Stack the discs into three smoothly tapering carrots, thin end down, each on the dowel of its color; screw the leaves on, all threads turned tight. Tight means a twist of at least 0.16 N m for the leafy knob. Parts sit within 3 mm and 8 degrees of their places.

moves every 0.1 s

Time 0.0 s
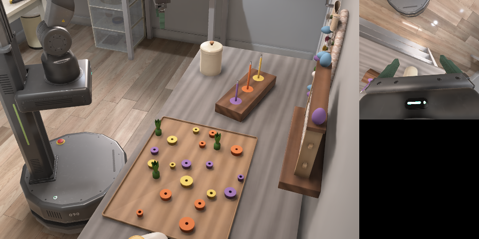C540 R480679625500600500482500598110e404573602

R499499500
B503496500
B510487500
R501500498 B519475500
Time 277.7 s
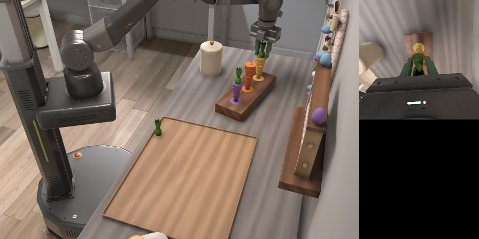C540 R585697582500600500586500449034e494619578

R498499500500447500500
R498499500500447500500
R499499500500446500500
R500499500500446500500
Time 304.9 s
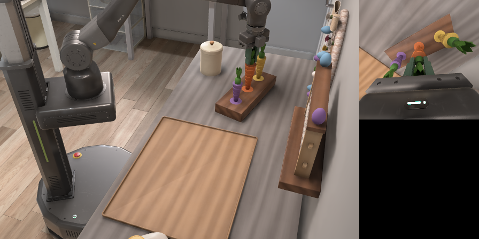C540 R570692562500600500590500544022e483602568

R499501499500552500500
R499501500500551500500
R499501500500551500500
R499501500500551500500
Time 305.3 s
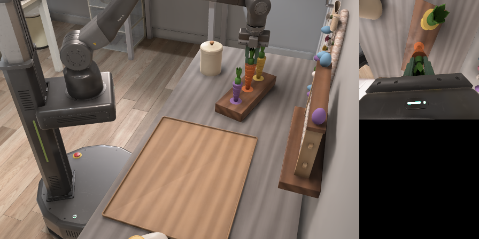C540 R570692562500600500595500468022e483602568

R499501499500551500500
R499501499500549500500
R499501499500535500500
R499501500500519500500
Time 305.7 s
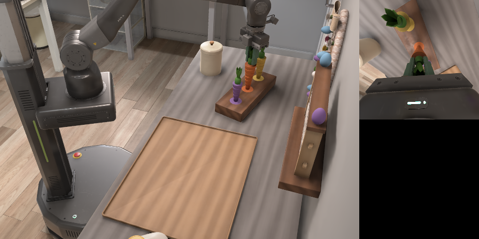C540 R570692562500600500554500416022e483602568

R499501500500513500500
R499501500500512500500
R499501500500511500500
R499501499500510500500
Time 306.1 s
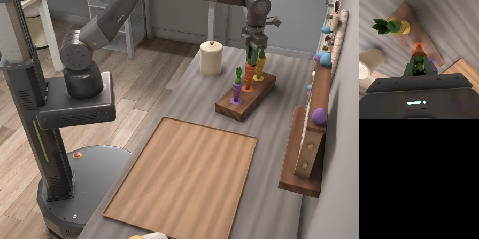C540 R570692562500600500537500407022e483602568

R499501499500506500500
hold
hold
R499499500
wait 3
R499499500500500500512
hold
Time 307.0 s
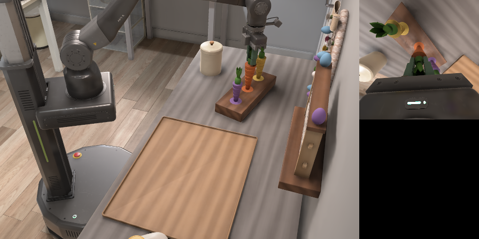C540 R570692562500600500532500405022e483602568

hold
hold
hold
hold
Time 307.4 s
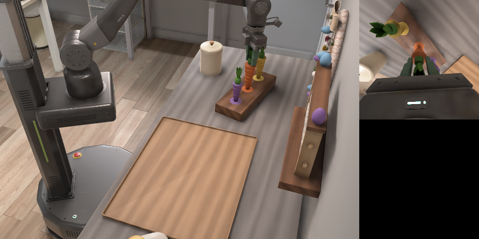C540 R570692562500600500532500405034e483602568

R499500500500494500500
R499500500500480500500
R499499500500467500500
R499498500500456500500
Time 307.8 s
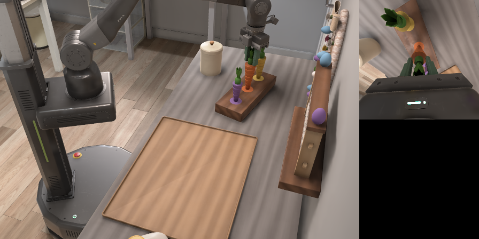C540 R570693562500600500564500423034e483602568

R499498500500449500500
R499499500500447500500
R499499500500447500500
R499499500500447500500
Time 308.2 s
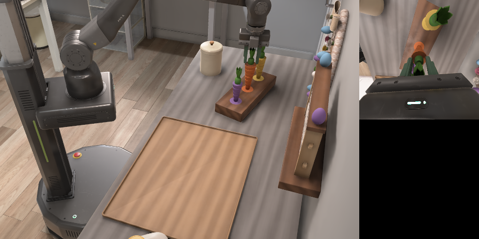C540 R570692562500600500600500494034e483602568

R499499500500447500500
R499499500500446500500
R499499500500446500500
R499500500500447500500
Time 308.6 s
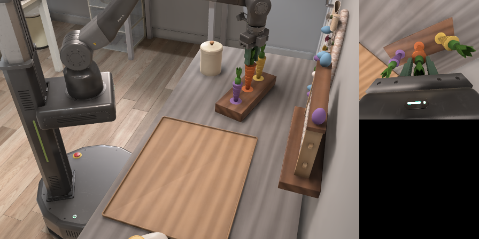C540 R570692562500600500573500569034e483602568

R499500500500447500500
R499499500500447500500
R499499500500447500500
R499499500500447500500
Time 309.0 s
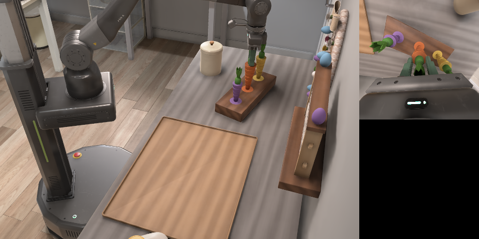C540 R570692562500600500500500600034e483602568

R499499500500447500500
R499499500500447500500
R499499500500446500500
R499499500500446500500
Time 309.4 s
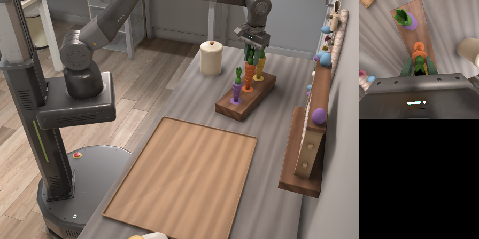C540 R570692561500600500427500568034e483602568

R499499500500447500500
R499500500500447500500
R499500500500447499500
R499499500500447499500
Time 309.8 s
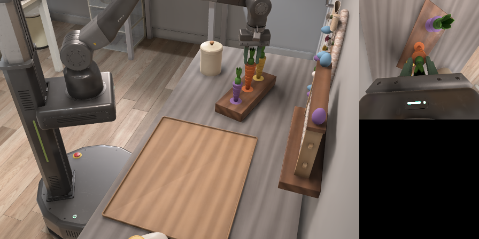C540 R570692561500600500400500493034e483602568

R499498500500447500500
R499499501500447500500
R499500501500447500500
R499499500500447500500
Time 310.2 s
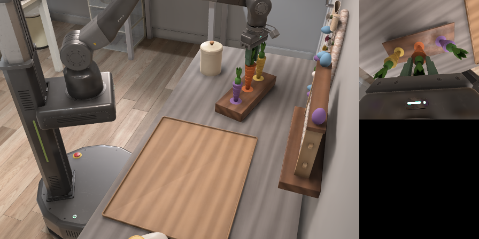C540 R570692562500600500436500423034e483603568

R499499500500449499500
R498499500500456499500
R499499500500468500500
R499499500500484500500
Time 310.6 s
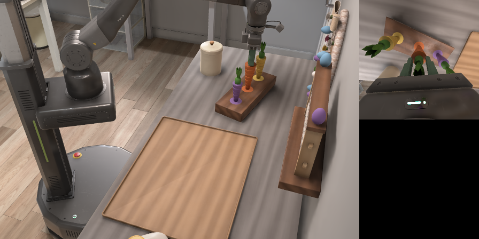C540 R570692562500600500489500401034e483602568

hold
R499499500
R499499500500500500466
hold
hold
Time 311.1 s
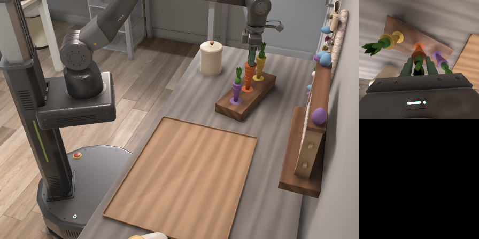C540 R570692562500600500491500400033e483602568

hold
hold
hold
R499499500500506500500
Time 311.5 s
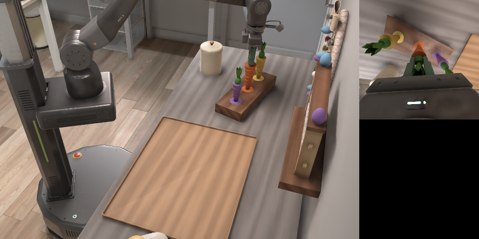C540 R570692562500600500489500401022e483602568

R499499500500520500500
R499499500500534500500
R499499500500545500500
R499499500500551500500
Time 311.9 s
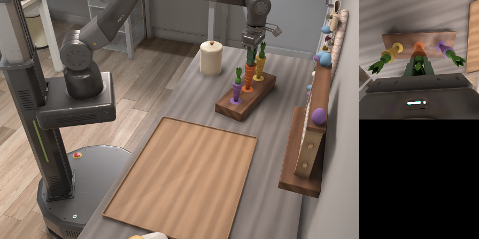C540 R570692562500600500438500422022e483602568

R499499499500553500500
R499499499500553500500
R499499499500553500500
R499499499500553500500
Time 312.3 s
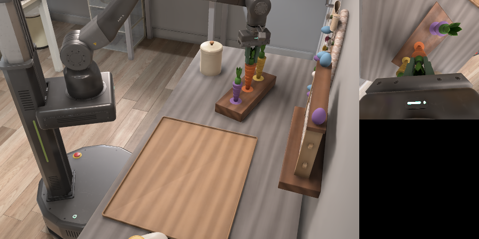C540 R570692562500600500400500492022e483602568

R499499499500553500500
R499499499500553500500
R499499499500553500500
R499499499500554500500
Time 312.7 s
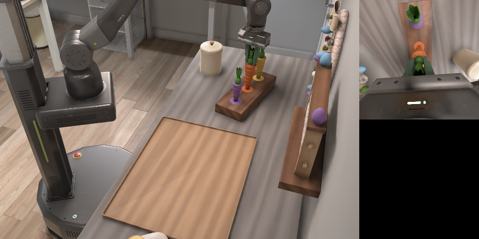C540 R570692562500600500426500567022e483602568

R499499499500554500500
R499499500500553500500
R499499500500553500500
R499499500500553500500
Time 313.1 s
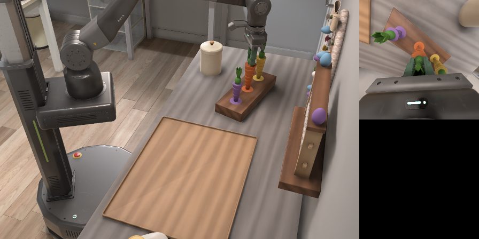C540 R570692562500600500498500600022e483602568

R499500499500553500500
R499500499500553500500
R499500500500553500500
R499500500500554500500
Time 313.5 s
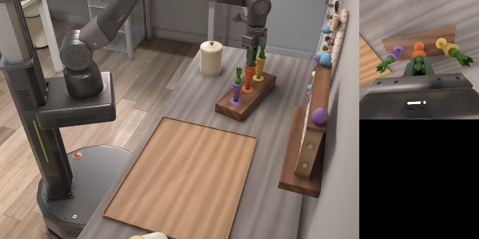C540 R570693562500600500572500570022e483602568

R499500500500554500500
R499500500500553500500
R499500500500553500500
R499500500500553500500
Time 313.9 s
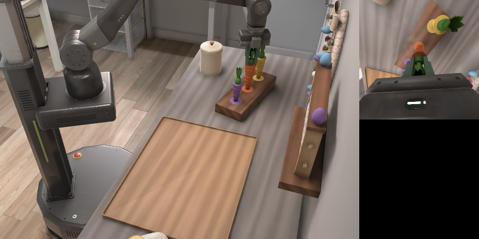C540 R570693562500600500600500495022e483602568

R499500500500553500500
R499500500500553500500
R499500500500553500500
R499500500500551500500
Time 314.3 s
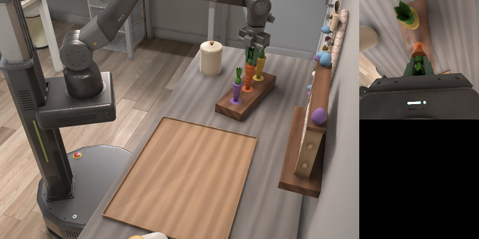C540 R570693562500600500566500424022e483602568

R499500500500544500500
R499500500500532500500
R499500500500516500500
hold
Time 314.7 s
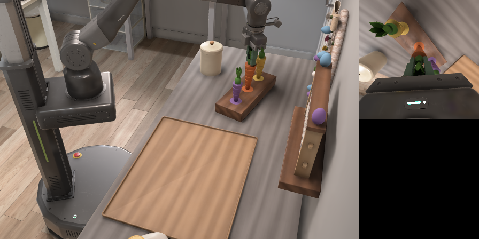C540 R570693562500600500532500405022e483602568

hold
R499500500500500500512
hold
hold
hold
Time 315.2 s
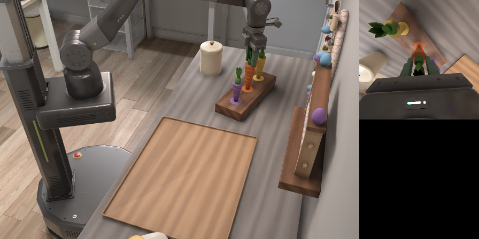C540 R570693562500600500531500405034e483602568

R499499500500498500500
R499498500500487500500
R499498500500473500500
R499499500500460500500
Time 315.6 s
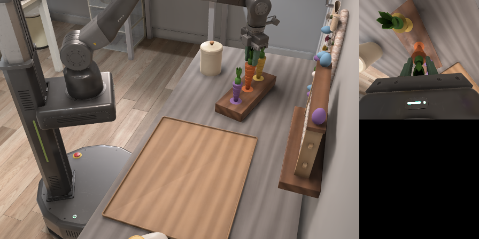C540 R570693562500600500557500418034e483602568

R499499500500451500500
R499499500500448500500
R499499500500447500500
R499500500500447500500
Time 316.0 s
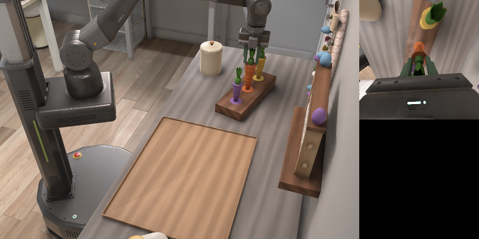C540 R570693561500600500599500484034e483602568

R499500500500447500500
R499499500500446500500
R499499500500446500500
R499499500501447500500
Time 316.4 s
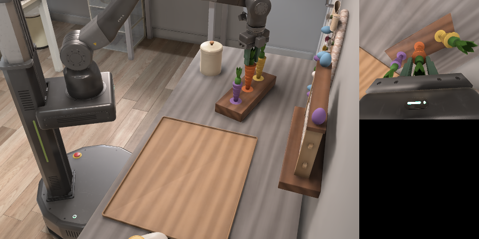C540 R570693562500600500579500561034e483602568

R499499500501447500500
R499499500500447500500
R499499501500447500500
R499499501500447500500
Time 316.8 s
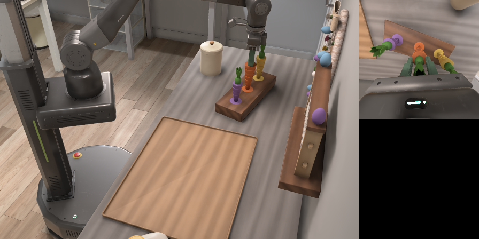C540 R570693562500600500510500599034e483602568

R499499500500447500500
R499499500500446500500
R499499500500446499500
R499500500500447499500
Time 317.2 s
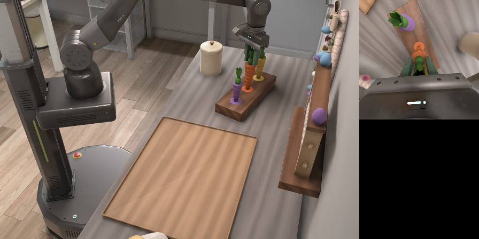C540 R570693562500600500434500575034e483602568

R499499500500447500500
R499499500500447500500
R499499500500447500500
R499499500500447500500
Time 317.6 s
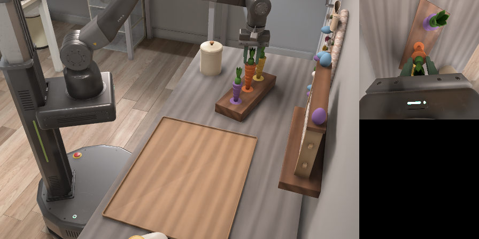C540 R570693562500600500400500503034e483602568

R499499500500447500500
R499499500500447500500
R499499500500446499500
R499500500500446499500
